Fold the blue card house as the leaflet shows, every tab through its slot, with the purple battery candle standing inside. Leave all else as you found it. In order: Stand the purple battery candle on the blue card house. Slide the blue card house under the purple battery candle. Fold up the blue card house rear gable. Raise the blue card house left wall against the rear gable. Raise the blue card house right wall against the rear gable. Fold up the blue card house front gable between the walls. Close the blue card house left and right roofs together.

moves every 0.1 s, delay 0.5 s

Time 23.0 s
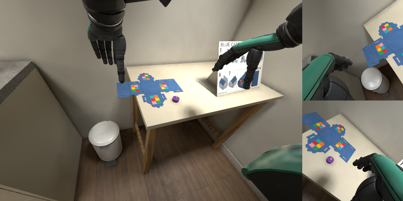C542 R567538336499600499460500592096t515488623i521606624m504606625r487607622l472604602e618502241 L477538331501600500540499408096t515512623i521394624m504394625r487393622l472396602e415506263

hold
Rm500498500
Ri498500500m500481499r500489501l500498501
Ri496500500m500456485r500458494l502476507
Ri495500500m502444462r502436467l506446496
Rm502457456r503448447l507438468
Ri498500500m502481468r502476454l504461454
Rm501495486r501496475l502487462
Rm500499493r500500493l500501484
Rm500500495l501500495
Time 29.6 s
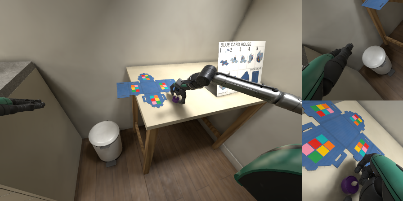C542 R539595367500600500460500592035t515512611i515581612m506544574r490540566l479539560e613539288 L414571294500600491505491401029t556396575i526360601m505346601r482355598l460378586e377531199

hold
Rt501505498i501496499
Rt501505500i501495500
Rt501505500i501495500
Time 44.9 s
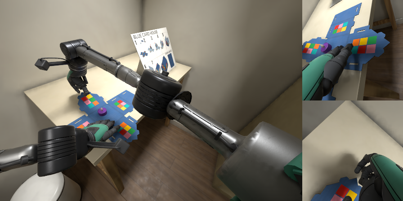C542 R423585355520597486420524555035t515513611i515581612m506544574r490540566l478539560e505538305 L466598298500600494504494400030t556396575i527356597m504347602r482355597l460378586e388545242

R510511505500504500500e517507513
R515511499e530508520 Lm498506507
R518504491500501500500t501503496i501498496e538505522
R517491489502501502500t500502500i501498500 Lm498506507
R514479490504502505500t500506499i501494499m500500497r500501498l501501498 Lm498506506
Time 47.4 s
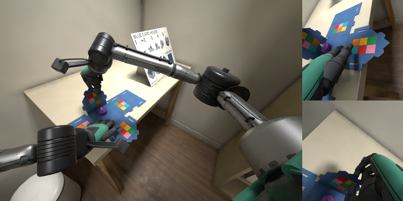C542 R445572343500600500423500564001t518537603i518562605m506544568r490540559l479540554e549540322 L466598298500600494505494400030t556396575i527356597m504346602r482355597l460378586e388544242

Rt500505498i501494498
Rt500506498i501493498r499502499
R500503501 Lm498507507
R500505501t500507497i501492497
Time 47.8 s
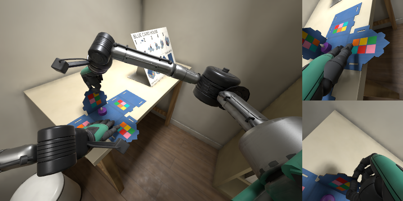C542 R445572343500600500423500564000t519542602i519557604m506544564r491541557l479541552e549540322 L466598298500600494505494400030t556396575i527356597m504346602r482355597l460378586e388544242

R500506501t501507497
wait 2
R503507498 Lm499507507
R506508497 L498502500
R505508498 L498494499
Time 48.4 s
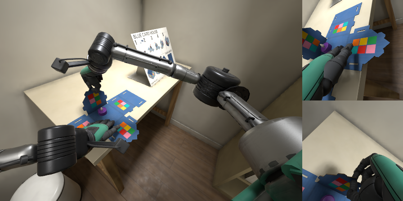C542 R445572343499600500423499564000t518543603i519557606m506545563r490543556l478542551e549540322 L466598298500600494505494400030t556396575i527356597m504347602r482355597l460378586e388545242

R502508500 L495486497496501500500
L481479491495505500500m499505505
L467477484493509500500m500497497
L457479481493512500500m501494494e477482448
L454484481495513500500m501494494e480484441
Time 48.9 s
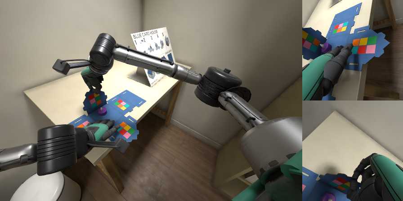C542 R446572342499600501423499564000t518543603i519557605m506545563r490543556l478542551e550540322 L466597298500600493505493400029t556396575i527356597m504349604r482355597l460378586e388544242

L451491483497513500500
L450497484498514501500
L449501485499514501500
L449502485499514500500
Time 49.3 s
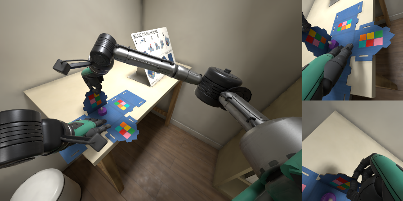C542 R446572342499600501423499564000t518543603i519557605m506545563r490543556l478542551e550540322 L454588291499599485493485401028t556396575i527356597m503350605r482355597l460378586e381538228

L449502485499514500500
L450503486500514500500
L454508486501513500500
L460516487502511499500
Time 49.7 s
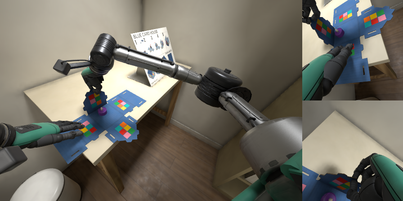C542 R446572342499600501423499564000t518543603i519557605m506545563r490543556l478542551e550540322 L433585284495599484473483405030t556396575i527356597m504347602r482355597l460378586e377535201

L470524490503508498500
L480530493505505498500
L491535498505503497500
L499535504506502497500
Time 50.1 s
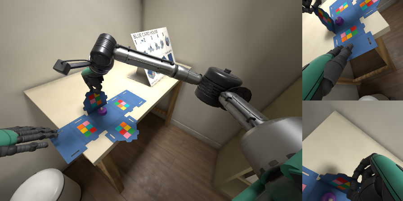C542 R446572342499600501423499564000t518543603i519557605m506545563r490543556l478542551e550540322 L412587278493599486455484412030t556396575i527356597m504347602r482355597l460378586e380533184

L509528514505501497500
L516516521504500498500
L515496521503500498500
L510479515502500499500
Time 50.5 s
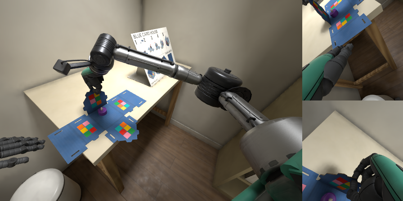C542 R446572342499600501423499564000t518543603i519557605m506545563r490543556l478542551e550540322 L403599275496600493447492415030t556396575i527356597m504347602r482355597l460378586e382533178

L507468509
L506465507
L507469510
L510476514
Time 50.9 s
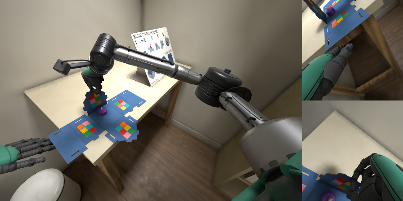C542 R446572342499600501423499564000t518543603i519557605m506545563r490543556l478542551e550540322 L408606282500600499446499416030t556396575i527356597m504347602r482355597l460378586e380536184

L513482519
L515486522m501499499e494499523
L516489522
L515492521
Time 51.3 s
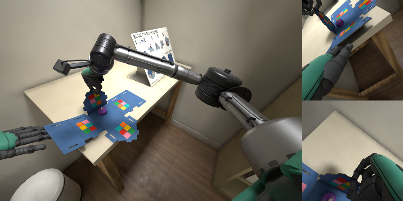C542 R446572342499600501423499564000t518543603i519557605m506545563r490543556l478542551e550540322 L411592286500600500446500416030t556396575i527356597m504347602r482355597l460378586e379535185

L514496520
R501507500 L512498518m500499499
L508499511
Lm499499499
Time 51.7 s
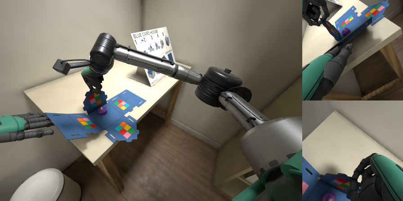C542 R446572342499600501423499564000t518543603i519557605m506545563r490543556l478542551e550540322 L417585294500600500446500416030t556396575i527356597m505347602r482355597l460378586e378534195

hold
Lm499499498
hold
hold
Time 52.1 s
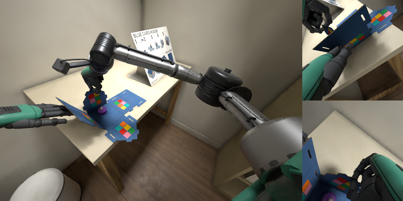C542 R446572342499600501423499564000t518543603i519557605m506545563r490543556l478542551e550540321 L422584301500600500446499416030t556396575i527356597m505346602r482355597l460378586e377534204

R500508501 L502500503500499500500m500499499
R499509502 L504500505
R499509502 L506500508500499500500
L508500511
L508500512
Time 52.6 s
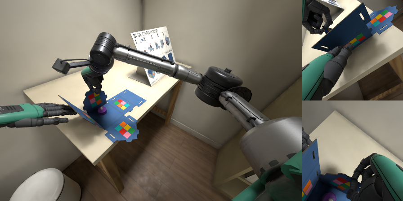C542 R446572342499600501423499564000t518543603i519557605m506545563r490543556l478542551e550540322 L422584301500600500446500416030t556396575i527356597m504347602r482355597l460378586e377535204

L507500511
L504500508
L501500502m500499499
L491499488
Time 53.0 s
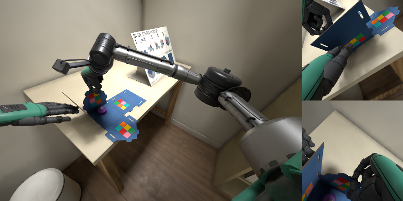C542 R446572343499600501423499564000t518543603i519557605m506545563r490543556l478542551e550540322 L424584303500600500448500415030t556396575i527356597m504346601r482355597l460378586e377535207

L481495474500499500500
L480485471500493500500
L487477477500488500500m500501501
L496472489499484500500
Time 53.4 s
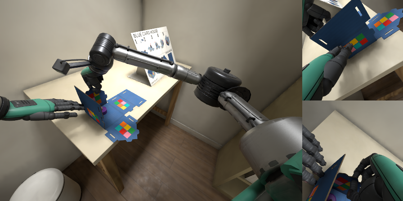C542 R446572343499600501423499564000t518543603i519557606m506545563r490543556l478542551e550540322 L426584306500600500448500415029t556396575i527356597m505348604r482355597l460378586e377535211

L503471498499482500500
L507470503499481500500
L508470504500481500500
L508470504500481500500
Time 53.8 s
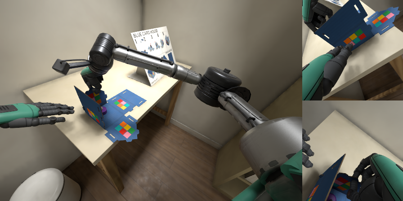C542 R446572343499600501423499564000t518543603i519557605m506545563r490543556l478542551e550540322 L420579297500600501453501412030t556396575i527356597m504346601r482355597l460378586e378533197

L508472504500482499500
L505483503500489500500
L502494502500496500500
hold
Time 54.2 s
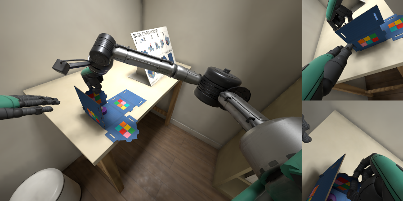C542 R446572343499600500423499564000t518543603i519557605m506545563r490543556l478542551e550540322 L421567295500600500478500402030t556396575i527356597m504347602r482355597l460378586e377531198

L499501500
hold
hold
Lt510507504i500505506m500502502r500501502
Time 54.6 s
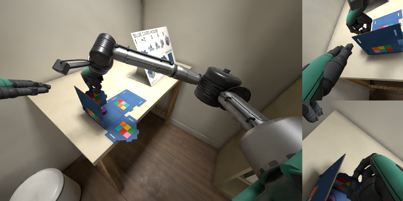C542 R446572343499600500423499564000t518543603i519557605m506545563r490543556l478542551e550540321 L424557297500600500499500400030t556396575i527356597m504347602r482355597l460378586e377528203

L500500501t523532520i499515515m501513511r501520515l501508507
Lt514562538i498524520m501527518r504572520l505538519
Lt481586546i497531521m502536518r507599486l515574503
Lt442588531m501530512r506579456l517573470
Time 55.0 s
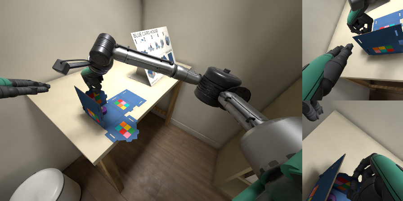C542 R446572343499600500423499564000t518543603i519557605m506545563r490543556l478542551e550540322 L424557297500600500499500400030t556396575i527356597m504347602r482355597l460378586e377528203

Li499514507m501521506r504536449l507546458
Lt469530500i500506502
Lt491512497i500503501l504500490
R501506500t501506498i501494498 Lt494504498l502499496
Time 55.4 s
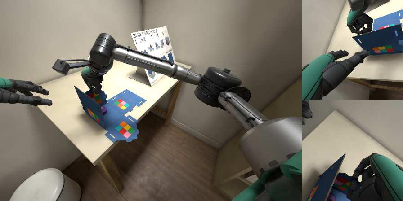C542 R446572343499600500423499564000t518543603i519557605m506545563r490543556l478542551e550540322 L424557297500600500499500400060t572451610i525379617m506372620r486424617l471415603e377528203

R501504500t500502499i500498499
R501501500t500499500i500501500 L500499501500499500500t496498501i500507502m500503500e500496499
R500500500t500498500 L502494505500495500500t499492501i500513501m500509499
R500495501t500497500i500502500 L505488509500491500500t500487502i500515501m500512500
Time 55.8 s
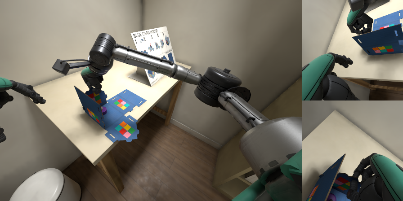C542 R446572343499600500423499564000t518543603i519557605m506545563r490543556l478542551e550540322 L424557297500600500499500400096t521510624i524394624m507393626r490460567l478462562e377528203

R501477501t500497500i500503500 L507487511500489500500t500485501i500511500m500512500
R504458501500499500500t500492501i499506500m500500502r500499501l500499501 L507486512500489500500t500487500i500510500m500513500
R518456502500496500500t499486503i498511501m500499506r500499502l500500503 L507486511500489500500t500489500i500511500m500512500
R534467505500493500500r500498506l500499503e529488500 L507487512500488500500t500489500i500511500m500512500
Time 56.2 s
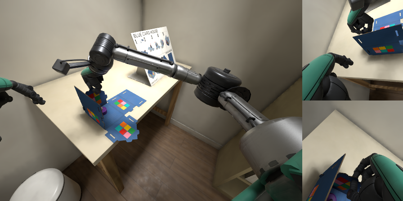C542 R446572342500600500423500564000t518542603i519558606m506545563r490543556l478542551e550540321 L424557298500600500502500400095t515509624i524401626m506397625r490460566l479461560e377527204

R546481509500490500500t499490503i499505501m500500506r500499504l501498506e541496498 L508488514500488500500t500488500i500511500m500512500
R552490510500488500500t500495500i500502501m500500506e546502494 L509490516500488501500t500490500i500512500m500512500
R554498509499488500500t500497500r500498503l500500503e547506491 L512492521499486501500t500491500i500513500m500512500
R553502507499489500500r500498503l500500502e547506487 L514493527499484501500t500491500i500506500m500511500
